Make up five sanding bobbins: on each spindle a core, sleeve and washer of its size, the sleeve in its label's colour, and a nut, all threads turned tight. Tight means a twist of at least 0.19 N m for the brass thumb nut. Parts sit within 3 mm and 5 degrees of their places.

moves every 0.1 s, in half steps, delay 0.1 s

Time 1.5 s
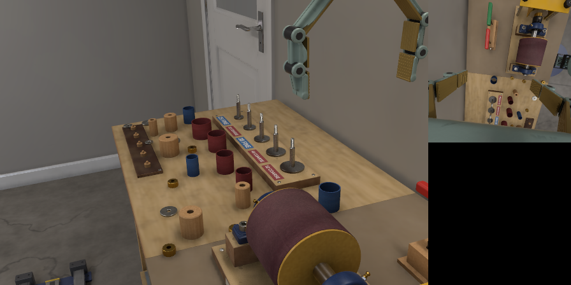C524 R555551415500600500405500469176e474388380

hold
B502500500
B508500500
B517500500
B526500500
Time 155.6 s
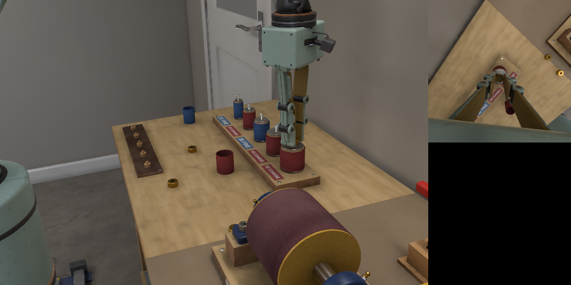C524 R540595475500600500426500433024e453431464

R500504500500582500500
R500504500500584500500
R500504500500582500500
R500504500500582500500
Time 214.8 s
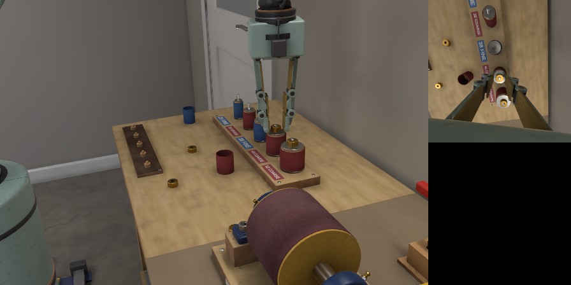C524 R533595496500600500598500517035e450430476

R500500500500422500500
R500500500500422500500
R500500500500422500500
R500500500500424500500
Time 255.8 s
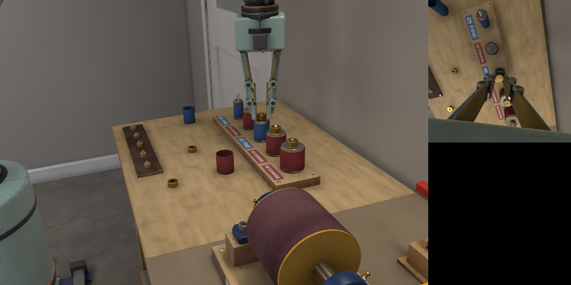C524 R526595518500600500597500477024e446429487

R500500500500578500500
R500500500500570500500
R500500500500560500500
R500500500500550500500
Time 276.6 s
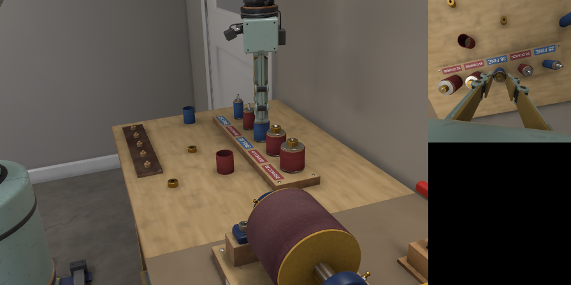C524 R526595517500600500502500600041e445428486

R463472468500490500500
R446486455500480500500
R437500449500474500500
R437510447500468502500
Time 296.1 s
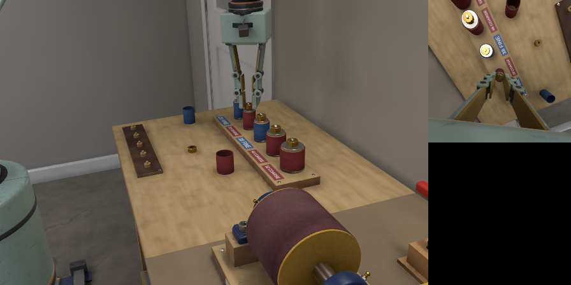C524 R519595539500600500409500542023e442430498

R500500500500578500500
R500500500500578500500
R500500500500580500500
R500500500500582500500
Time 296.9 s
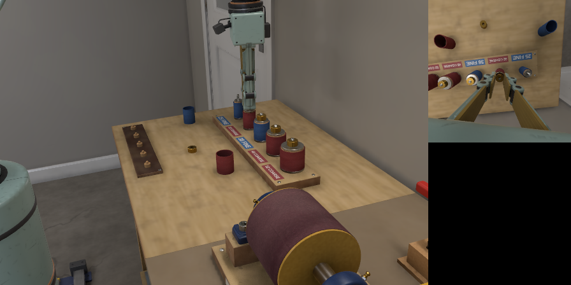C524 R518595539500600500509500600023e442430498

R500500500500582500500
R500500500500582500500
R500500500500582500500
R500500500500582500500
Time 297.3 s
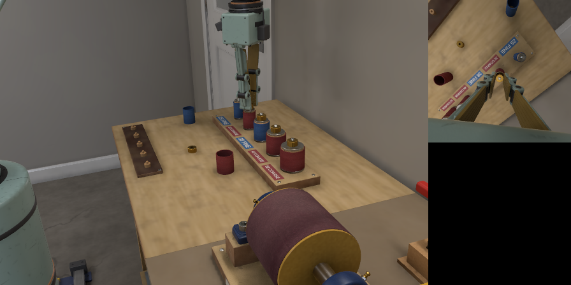C524 R519595539500600500566500575023e442430498

R500500500500580500500
R500500500500580500500
R500500500500578500500
R500500500500578500500
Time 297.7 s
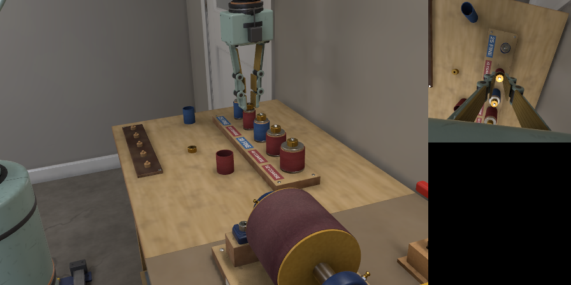C524 R519595539500600500598500522023e442430498

R500500500500578500500
R500500500500578500500
R500500500500576498500
R500500500500568498500
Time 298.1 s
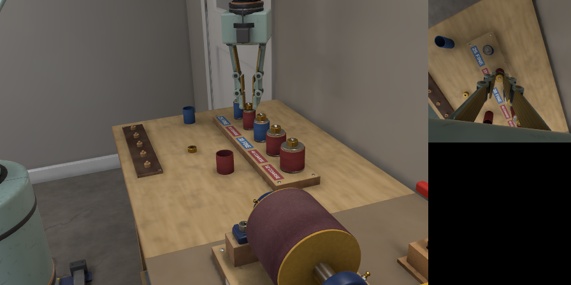C524 R519595539500600500593500463023e442430498

R500500500500556500500
R500500500500546500500
R500500500500538500500
R500500500500524500500
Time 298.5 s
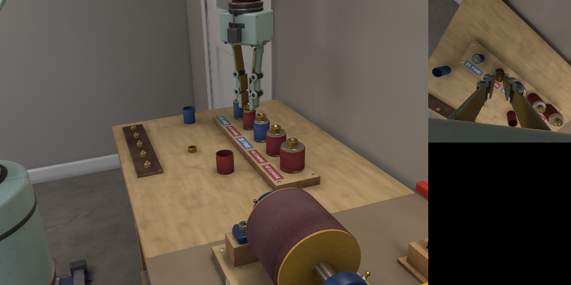C524 R519595539500600500570500429023e442430498

hold
hold
R500500500500500500511
hold
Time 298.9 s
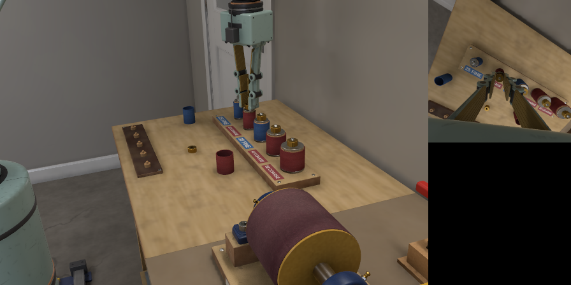C524 R519595539500600500565500424023e442430498

hold
hold
R500500500500498500500
R500500500500484500500
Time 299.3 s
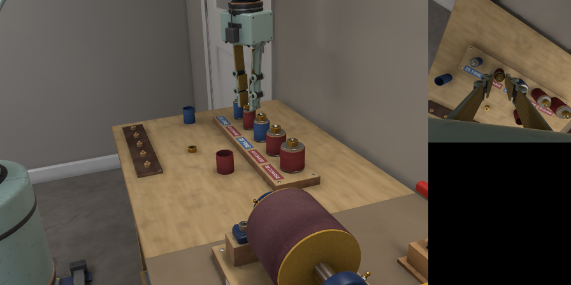C524 R519595539500600500565500424035e442430498

R500500500500466500500
R500500500500446500500
R500500500500432500500
R500500500500424500500
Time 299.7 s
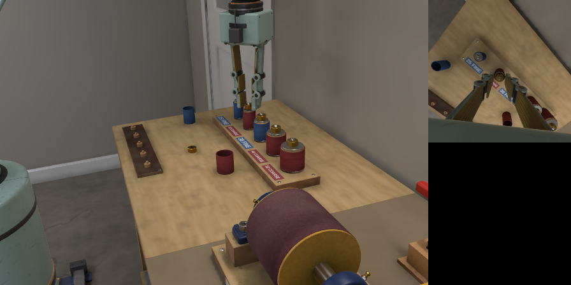C524 R519595539500600500589500454035e442430498

R500500500500422500500
R500500500500422500500
R500500500500420500500
R500500500500420500500
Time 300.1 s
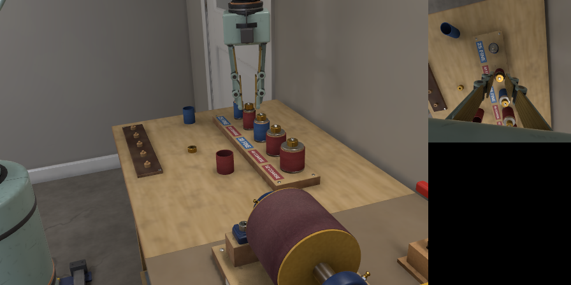C524 R519595539500600500599500514035e442430498

R500500500500422500500
R500500500500422500500
R500500500500420500500
R500500500500418500500
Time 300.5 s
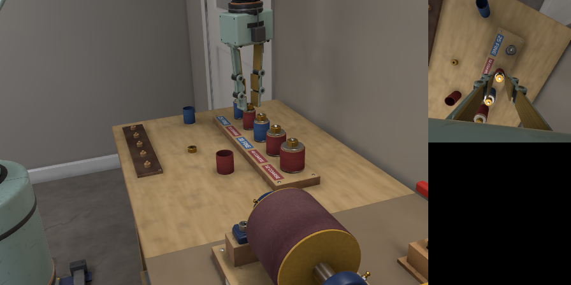C524 R519595539500600500573500568035e442430498

R500500500500418500500
R500500500498420500500
R500500500498420500500
R500500500500418500500
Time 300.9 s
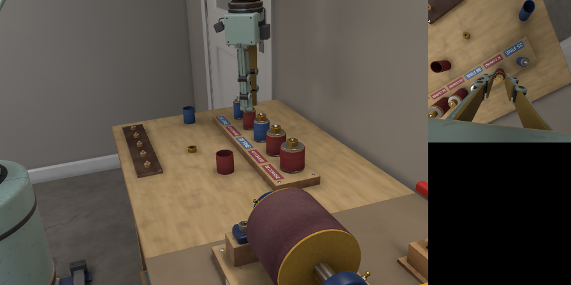C524 R519595539500600500519500598035e442430498

R500500498500418500500
R500500500500418500500
R500500500500418502500
R500500500500420502500
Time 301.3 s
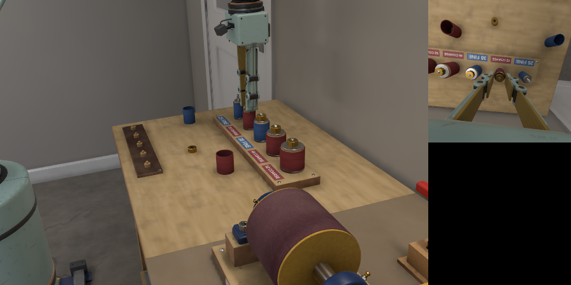C524 R518595539500600500457500590035e442430498

R500500500500420500500
R500500500500420498500
R500500500500420500500
R500500500500422500500
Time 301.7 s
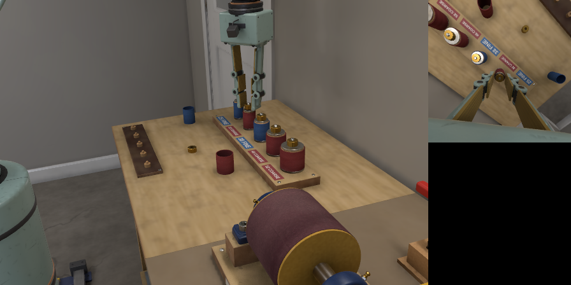C524 R518595539500600500413500548035e442430498

R500500500500424500500
R500498500500422500500
R500500500500422500500
R500500500500424500500
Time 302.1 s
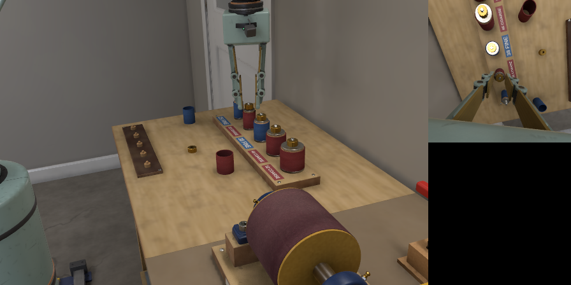C524 R518595539500600500400500491035e442430498

R500500500500422500500
R500500500500422500500
R500500500500424500500
R500500500500424500500
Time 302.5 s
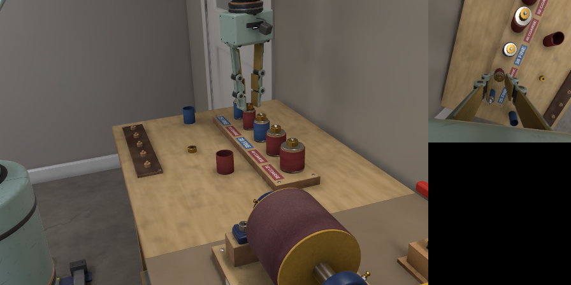C524 R519595539500600500423500436035e442430498

R500500500500422500500
R500500500500422500500
R500500500500422500500
R500500500500424500500
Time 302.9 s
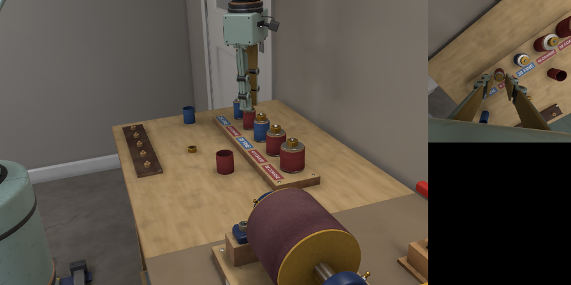C524 R518595539500600500473500404035e442430498

R500500500500432500500
R500500500500444500500
R500500500500454500500
R500500500500462500500
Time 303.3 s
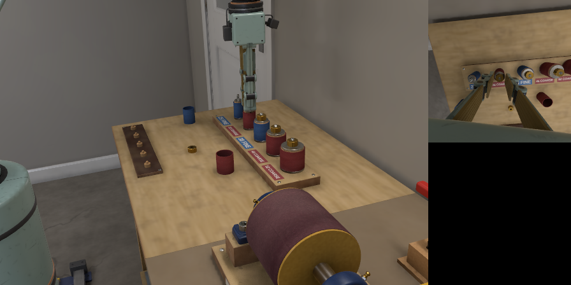C524 R518595539500600500518500402035e442430498

R500500500500478500500
R500500500500492500500
hold
hold
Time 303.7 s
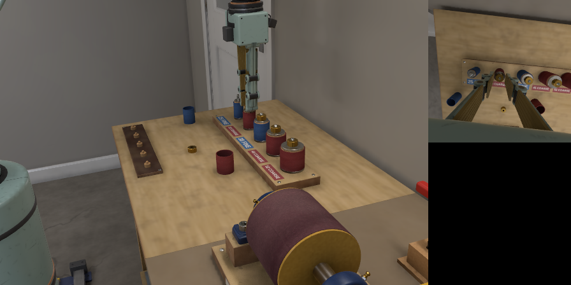C524 R518595539500600500528500404035e442430498

R500500500500502500481
hold
R500500500500500500500
hold
hold
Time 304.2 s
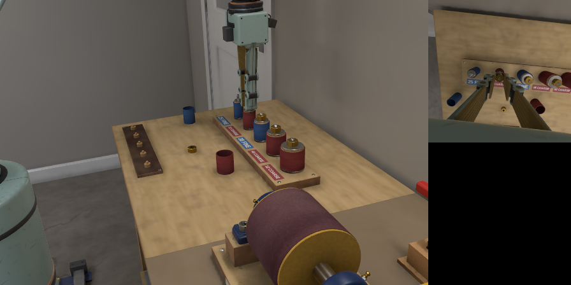C524 R518595539500600500528500404024e442430498

hold
R500500500500508500500
R500500500500524500500
R500500500500544500500
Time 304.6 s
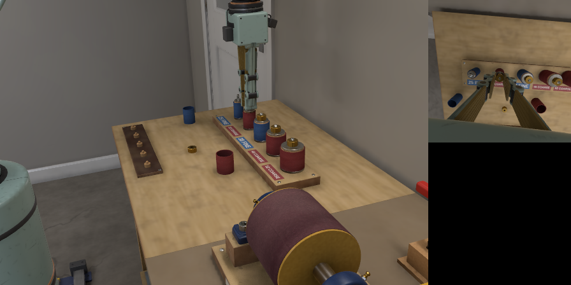C524 R518595539500600500519500402024e442430498

R500500500500562500500
R500500500500574500500
R500500500500576500500
R500500500500576500500
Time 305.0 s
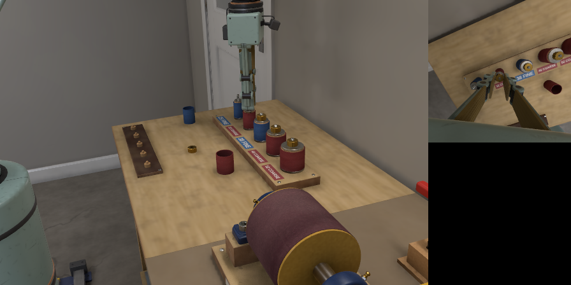C524 R518595539500600500467500406024e442430498

R500500500500578500500
R500500500500578500500
R500500500500578500500
R500500500500578500500
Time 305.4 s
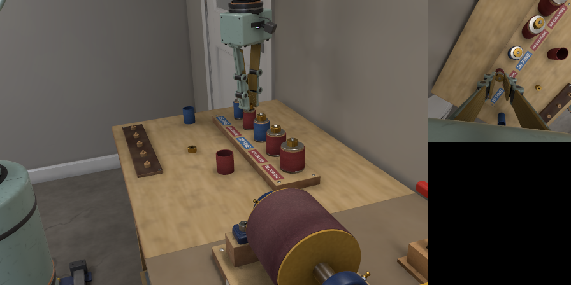C524 R519595539500600500420500441024e442430498

R500500500500578500500
R500500500500578500500
R500500500500578500500
R500500500500578500500
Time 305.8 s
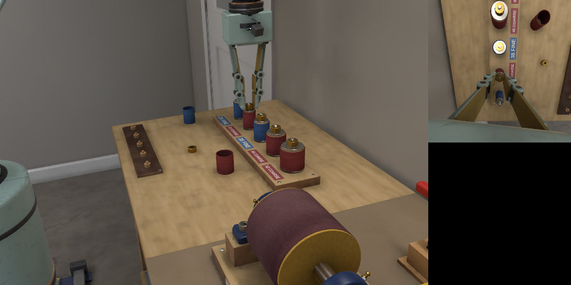C524 R519595539500600500400500497024e443431498

R500500500500576500500
R500500500500576500500
R500500500500578500500
R500500500498578500500
